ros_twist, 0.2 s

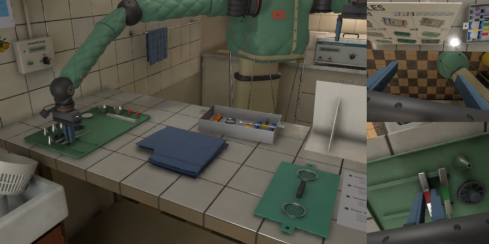R 496 -1065 23, 0 0 -100, -66 -75 0, 11. L 657 4 397, 0 0 -100, -81 -59 0, 110. Base. Camera 1707 -850 589, -90 18 -40, 20 98 0

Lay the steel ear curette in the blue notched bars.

right_twist: {linear: {x: 0.001, y: -0.004, z: 0.061}, angular: {x: 0.00, y: 0.00, z: 0.00}}
right_gripper: {position: 0.000}
left_twist: {linear: {x: 0.000, y: 0.000, z: 0.000}, angular: {x: 0.00, y: 0.00, z: 0.00}}
left_gripper: {position: 0.110}
cmd_vel: {linear: {x: 0.000, y: 0.000}, angular: {z: 0.00}}
